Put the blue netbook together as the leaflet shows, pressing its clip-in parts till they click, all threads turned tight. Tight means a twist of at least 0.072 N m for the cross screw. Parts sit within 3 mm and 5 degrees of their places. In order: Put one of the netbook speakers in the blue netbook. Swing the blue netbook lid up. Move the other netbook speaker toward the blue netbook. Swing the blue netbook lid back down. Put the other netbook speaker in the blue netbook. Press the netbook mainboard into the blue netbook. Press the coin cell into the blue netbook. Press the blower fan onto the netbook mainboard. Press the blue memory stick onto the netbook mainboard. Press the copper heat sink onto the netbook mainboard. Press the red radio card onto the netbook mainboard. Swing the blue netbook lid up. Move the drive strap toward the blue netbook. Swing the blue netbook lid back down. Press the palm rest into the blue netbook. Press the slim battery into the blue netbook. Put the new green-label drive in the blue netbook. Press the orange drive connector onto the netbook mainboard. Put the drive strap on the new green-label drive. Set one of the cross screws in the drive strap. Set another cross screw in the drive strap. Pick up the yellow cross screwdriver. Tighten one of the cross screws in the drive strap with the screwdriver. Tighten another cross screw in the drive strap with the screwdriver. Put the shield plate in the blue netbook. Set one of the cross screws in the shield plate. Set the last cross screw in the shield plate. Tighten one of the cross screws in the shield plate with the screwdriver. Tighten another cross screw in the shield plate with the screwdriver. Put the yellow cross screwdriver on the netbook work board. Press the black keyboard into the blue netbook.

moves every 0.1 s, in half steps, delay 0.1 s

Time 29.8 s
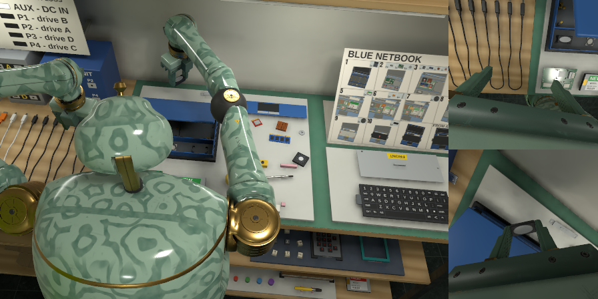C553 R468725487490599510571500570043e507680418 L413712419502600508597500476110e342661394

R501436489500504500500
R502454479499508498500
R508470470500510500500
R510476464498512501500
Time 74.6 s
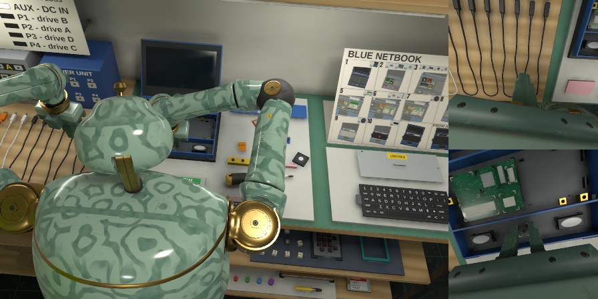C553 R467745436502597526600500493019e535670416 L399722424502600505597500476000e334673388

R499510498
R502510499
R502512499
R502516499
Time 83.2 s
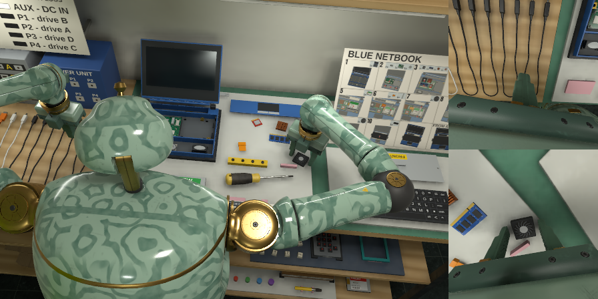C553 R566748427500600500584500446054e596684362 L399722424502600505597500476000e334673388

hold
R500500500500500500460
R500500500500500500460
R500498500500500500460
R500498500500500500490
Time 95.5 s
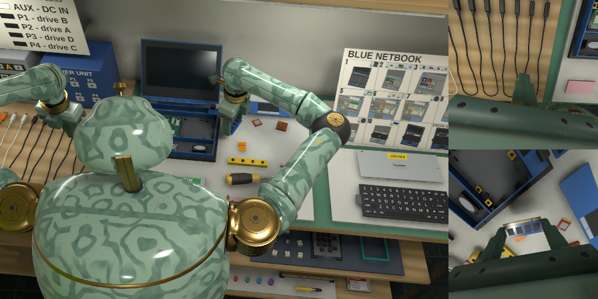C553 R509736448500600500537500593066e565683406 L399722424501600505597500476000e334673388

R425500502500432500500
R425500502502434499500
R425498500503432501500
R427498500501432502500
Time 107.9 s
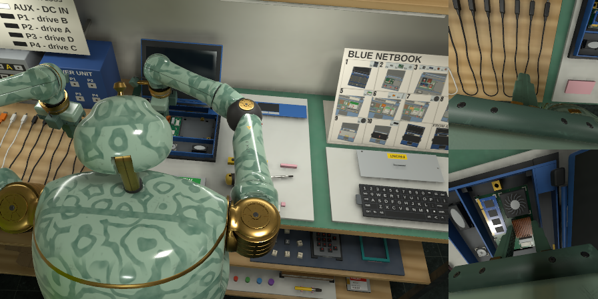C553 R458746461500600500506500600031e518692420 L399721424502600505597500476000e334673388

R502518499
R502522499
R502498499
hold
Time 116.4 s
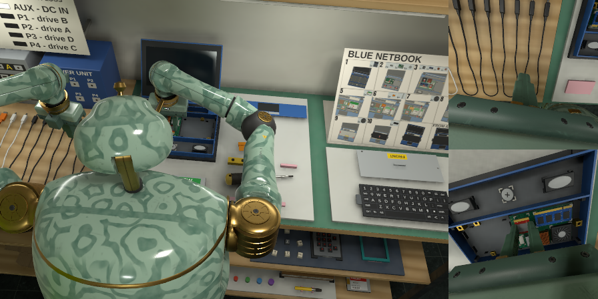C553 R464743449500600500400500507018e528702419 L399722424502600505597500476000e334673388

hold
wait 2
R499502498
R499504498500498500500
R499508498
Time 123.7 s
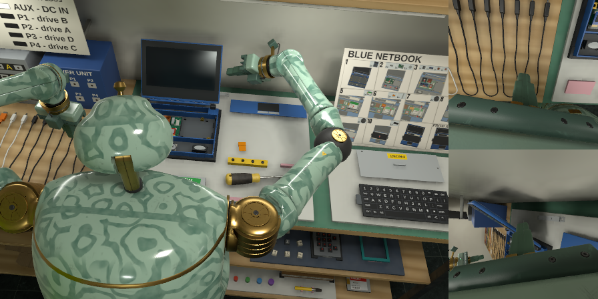C553 R506718491420548537559574531000e569698403 L399722424502600505597500476000e334673388

R462516520
R465516515
R474508504
R484500495
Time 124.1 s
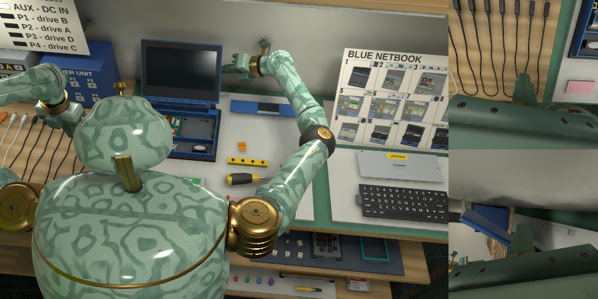C553 R500722495419547537558575532000e564700406 L399722424502600505597500476000e334673388

R493488483
R496478474
R497470463
R496466455498498501500
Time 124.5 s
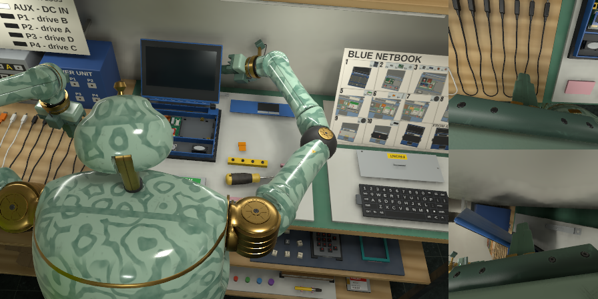C553 R498721493420547537558575531000e566699404 L399722424502600505597500476000e334673388

R495466451494496502500
R495468451490494501500
R497474449490492501500
R496478447490494501500
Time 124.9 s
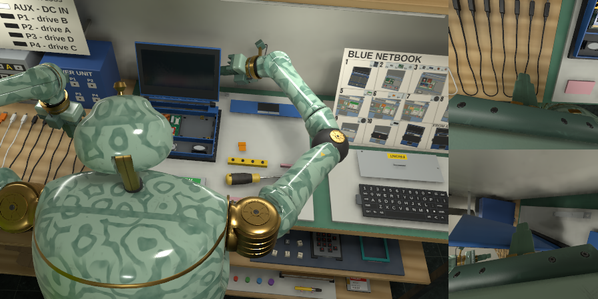C553 R497713483419548533557577529000e573695399 L399722424502600505597500476000e334673388

R495482445490494501500e523482480
R495484445489494499500e523480478
R495492445489496491500e519474481
R495496445488500483500
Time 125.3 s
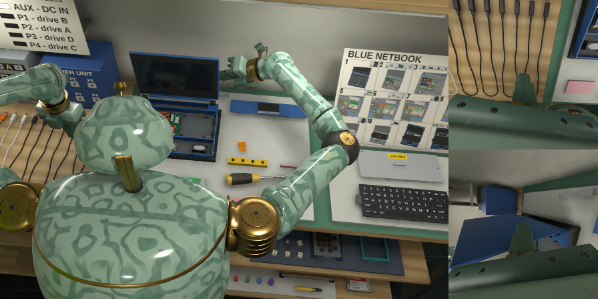C553 R496711474418550527556579525000e577692396 L399722424502600505597500476000e334673388

R494502445487504471500
R494504445486506462500
R494510447487506458500
R495518449489508457500
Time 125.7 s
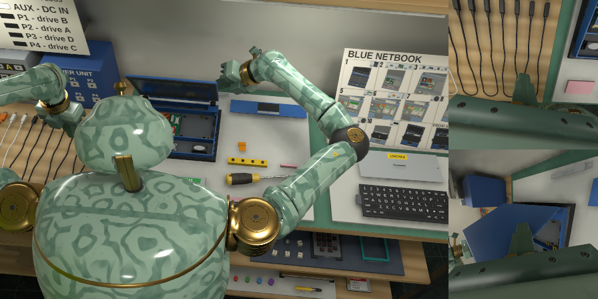C553 R495712462432570524574566516000e578680394 L399722424502600505597500476000e334673388

R495524451493508458500
R495528456495508458500
R495530464496508461500
R497528470498508465500
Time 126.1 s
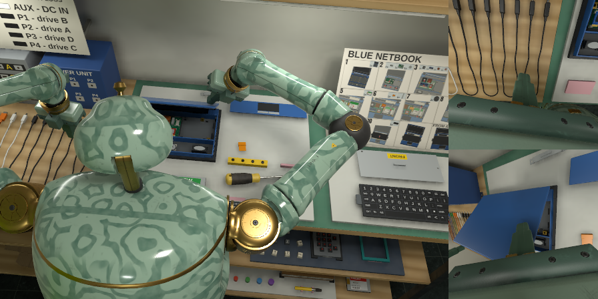C553 R494716453455586524589544509000e575673395 L399722424502600505597500476000e334673388

R497516478498506473500
R497502484498504482500
R499484490
R500472494499500496500
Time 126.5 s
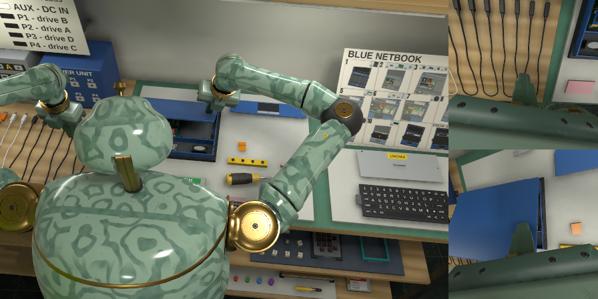C553 R494719448475594525597524504000e569665397 L399722424502600505597500476000e334673388

R499470498
R500478500
R500488500
hold
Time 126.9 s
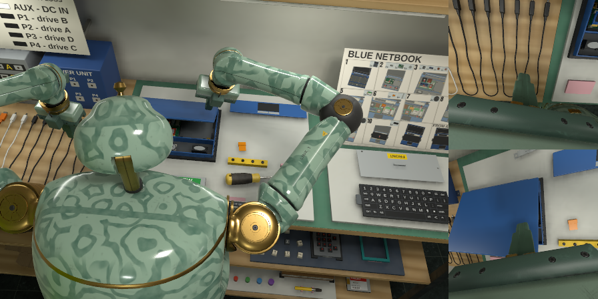C553 R494715448476594524597524504000e569662397 L399722424502600505597500476000e334673388

hold
hold
R500506515499502498540
R502516535498502494540
R507528569497502490540
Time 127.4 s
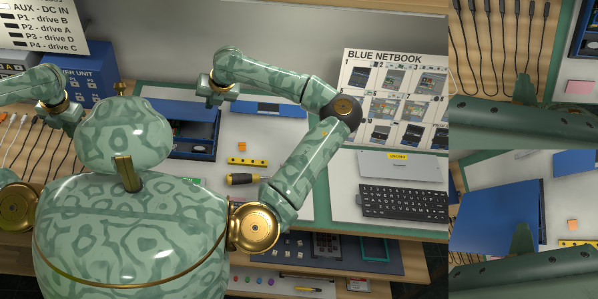C553 R494715449477594524597523503007e568662397 L399721424502600505597500476000e334673388

R509540596496502487540
R509546610495502483535
R509548617497502482500e411528557
R509548617497502482500
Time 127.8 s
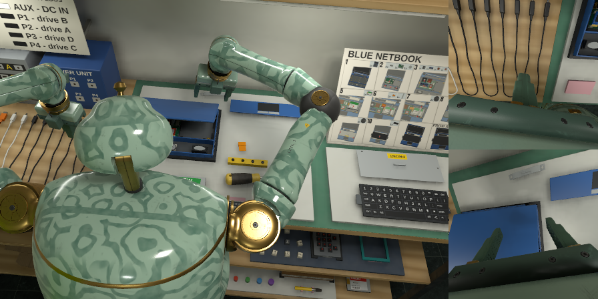C553 R496724471487597520599513501082e552668410 L399722424501600505597500476000e334673388

R510548612497502482500
R507552590498502486500
R505554563501502489500
R504542534
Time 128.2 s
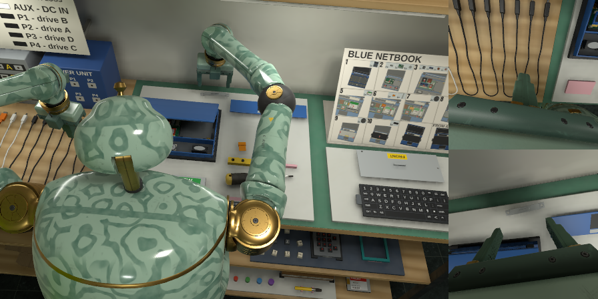C553 R497735492498599516600502500082e530680419 L399722424501600505597500476000e334673388

R502528512
R503512501
R502504499
hold
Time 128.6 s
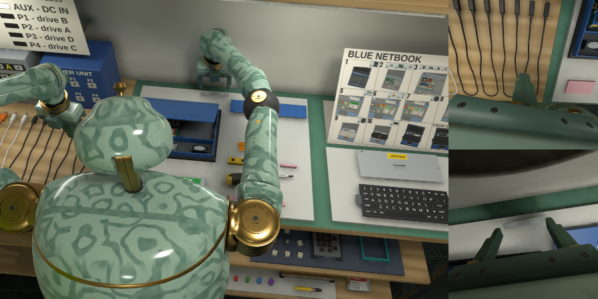C553 R498740494500599517600500500082e528682419 L399722424502600505597500476000e334673388

hold
R501508497
R501520496
R501532496500498500500
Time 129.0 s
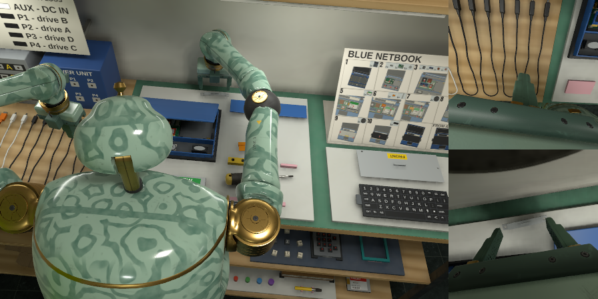C553 R498742494500598517600500500082e528683419 L399722424502600505597500476000e334673388

R500536494
R501528496
R501516497
hold
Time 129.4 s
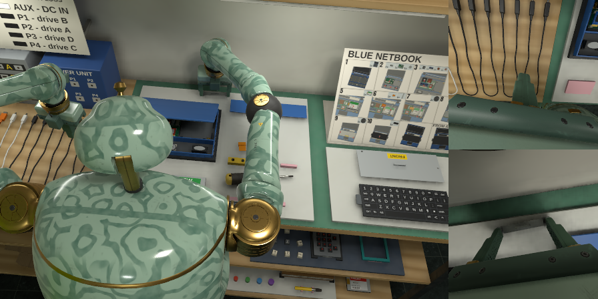C553 R498748494500598517600500501082e530686419 L399722424502600505597500476000e334673388

hold
hold
R499500498500500500460
R499500498500500500460
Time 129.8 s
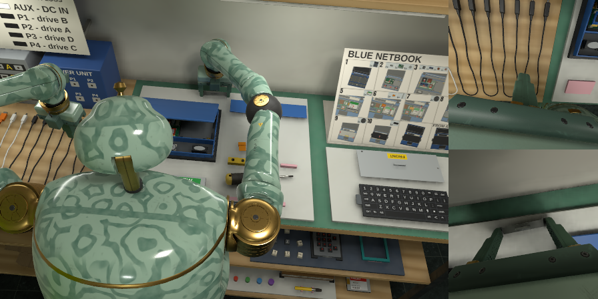C553 R498748493500598517600500501081e530686419 L399722424502600505597500476000e334673388

R500502500500500500460
R500500500500500500490
R500500500500500500490
R500490500500500500490
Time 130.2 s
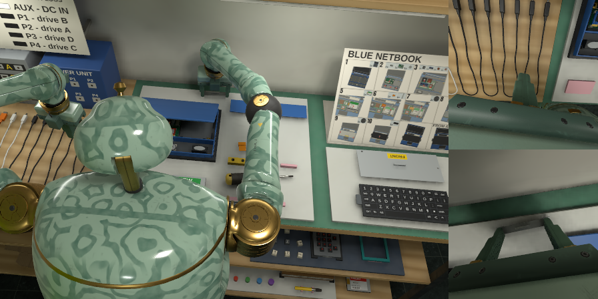C553 R498748493500598517600500501074e530686419 L399722424502600505597500476000e334673388

R499478498
R499454498
R499438498e495466497
R500428500e492460494
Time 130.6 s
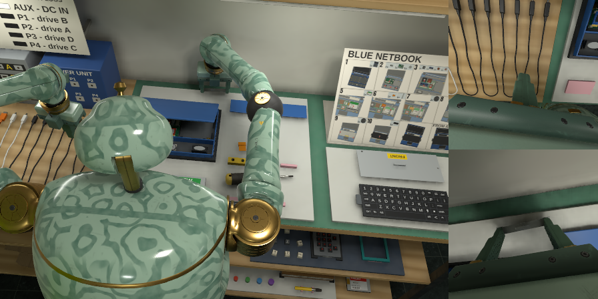C553 R498740493500598518600500501074e530682419 L399722424502600505597500476000e334673388

R499424498e492460494
R499424498
R499422498
R499422498
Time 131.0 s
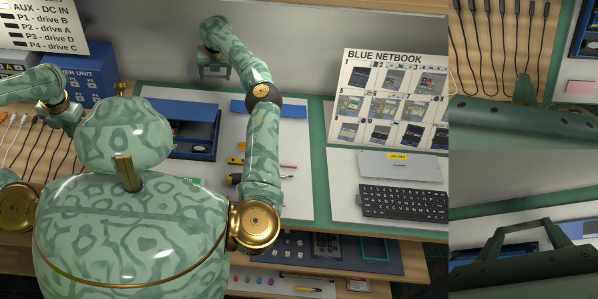C553 R498724493500598518600500501074e528674418 L399722424502600505597500476000e334673388

R501426496500498500500
R503434491500492500500
R504446480500482500500
R509464462500462500500
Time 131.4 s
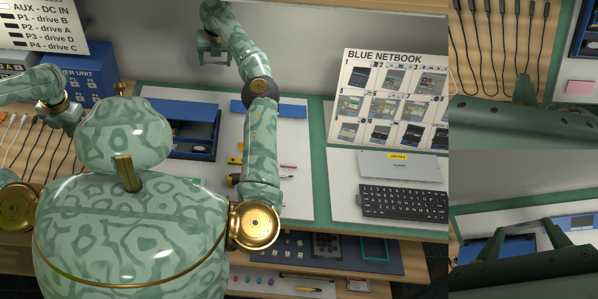C553 R498712492499598518600500505074e526669417 L399722424502600505597500476000e334673388

R514482445500444500500e588480479
R519494433498434501500
R517498428498430501500
R517502426497428499500
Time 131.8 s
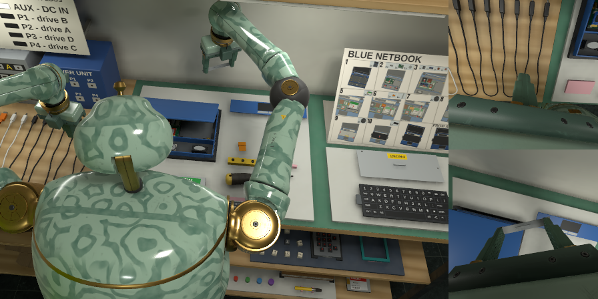C553 R501708481492598517590499544074e542665413 L399721424502600505597500476000e334673388

R517500428497428499500
R517500428498430501500
R517502426498428501500
R519502427497428499500
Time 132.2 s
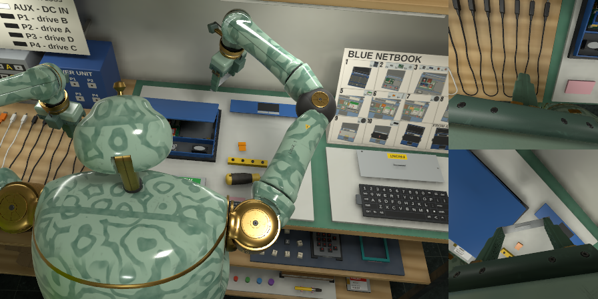C553 R504708466485598511556499583074e557668407 L399722424502600505597500476000e334673388

R518504430497432499500
R513518441497444499500
R510534457497460499500
R507554477498476501500
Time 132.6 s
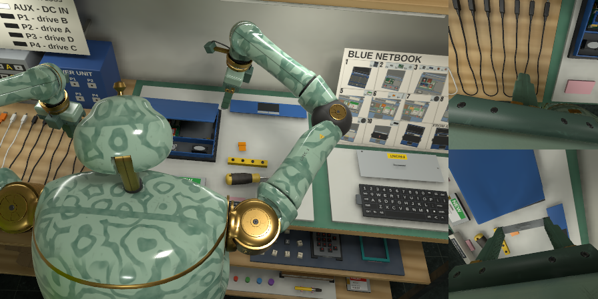C553 R508710452483599503514499599074e567673402 L399721424502600505597500476000e334673388

R503566491
R501572497
R500574500
R500574500
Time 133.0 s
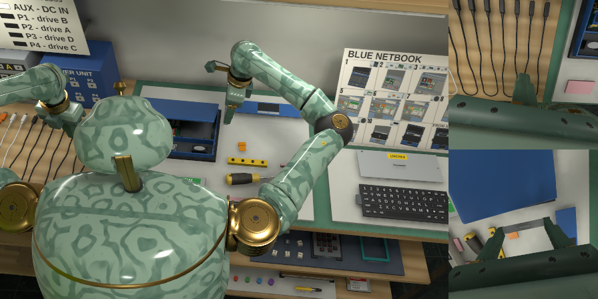C553 R508725451483598501507500600074e570681402 L399722424502600505597500476000e334673388

R500574500
R499572498
R501566497
R502548499
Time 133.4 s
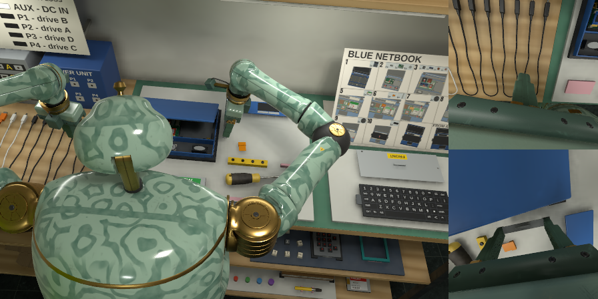C553 R508740451483598501507500600074e571691401 L399722424502600505597500476000e334673388

R500530500
R499514498
hold
hold
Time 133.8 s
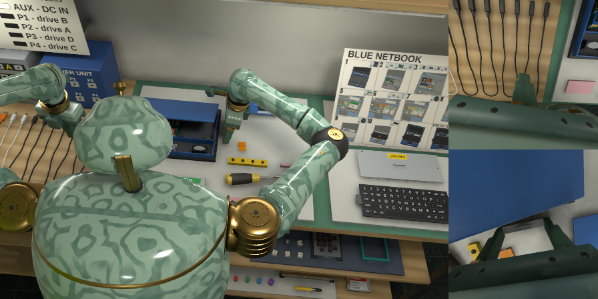C553 R508746451483598501507500600074e571695401 L399722424502600505597500476000e334673388

R500498500
hold
R500502500
R500506500
R499508498
R499508498
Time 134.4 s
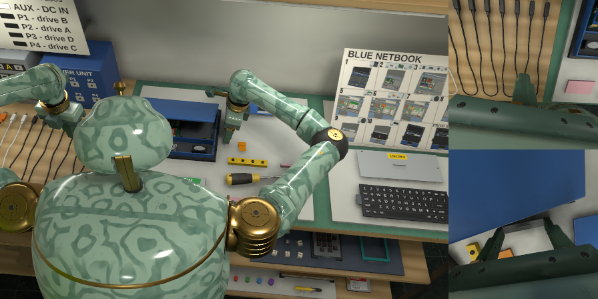C553 R508748451483598501507500600074e571696401 L399722424502600505597500476000e334673388

R500508500
R500510500
R500498500
hold
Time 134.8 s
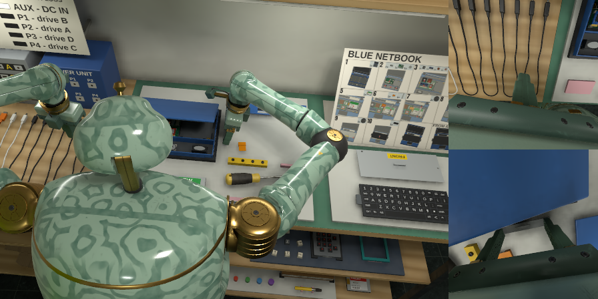C553 R508748451483598501507500600074e571697401 L399722424502600505597500476000e334673388

hold
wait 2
R499500498
R499500498500500500510
L510502499502500499500
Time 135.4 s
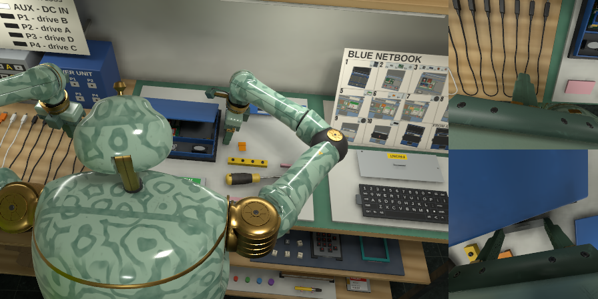C553 R508748451483598501507500600074e571697401 L399722424502600505597500476000e334673388

L525506501506498498500
R502496499 L554514504512494498500
R502490499 L583520510520490496500
R502478499 L604526512524490495500
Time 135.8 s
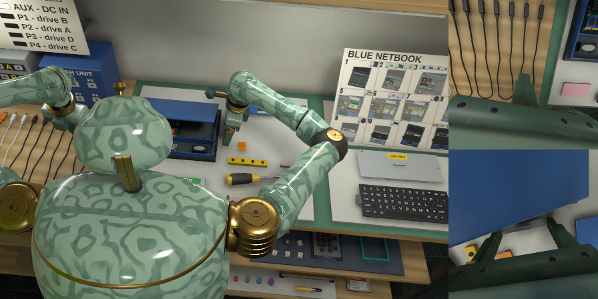C553 R508748451483598501507500600084e571696401 L405723424502600509598500478000e337672392

R499462498 L612528511525488494500
R499444498 L614528511527488494500
R499432498 L614528511527488494500
R499428498 L599530509524490495500
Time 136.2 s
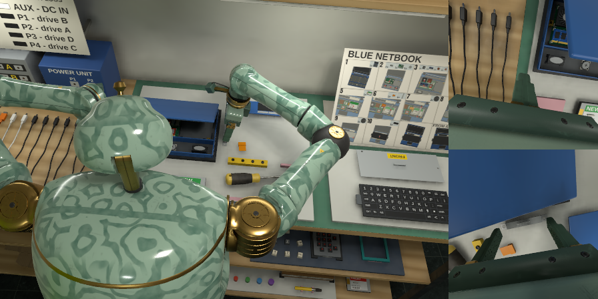C553 R508741451483598501507500600084e571692401 L427729427502596527599501487000e354667409

R498428501 L577534505519492494500
R498426501 L547534504
R497426499 L521528500505498496500
R499426496 L506522500
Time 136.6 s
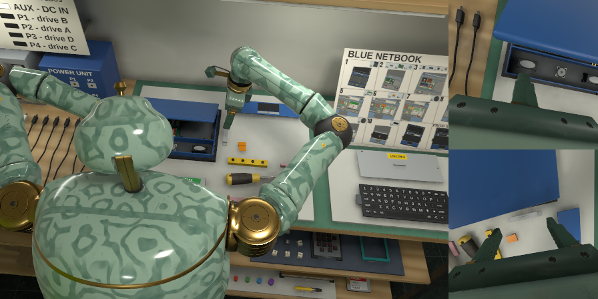C553 R508726451483598501507500600084e570683402 L444737429502592539600501493000e373666420

R499426498 L501516497
R497432497500504500500 L500510500
R493444492503512501500 L498506501
R486460483508528506500
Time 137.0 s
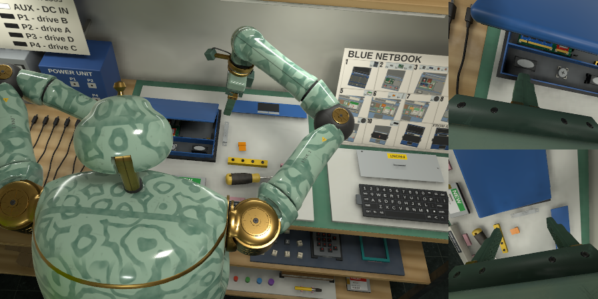C553 R508710451483598502509500600084e569674401 L444740429503591540600500493000e375669421

R480478475512546511500 L499500498
R473490468514558512500
R473496467515562514500
R473498467515564514500 L499500498
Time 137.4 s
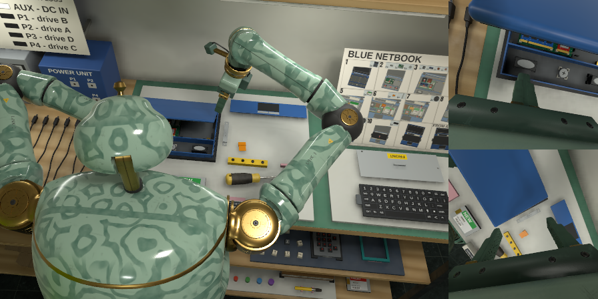C553 R504705446480597515538494592084e572670397 L444741429503591540600500493000e375669421

R473500467515564514500
R473498467515564516500
R474498464515564516500
R476498463515564514500
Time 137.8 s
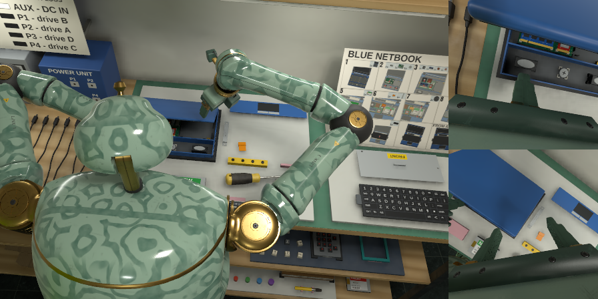C553 R498705438483591539581490558084e574663392 L444741429503591540600500493000e375669421

R476498463515566514500
R479502465515564514500
R481506466515560514500
R485518473512548511500
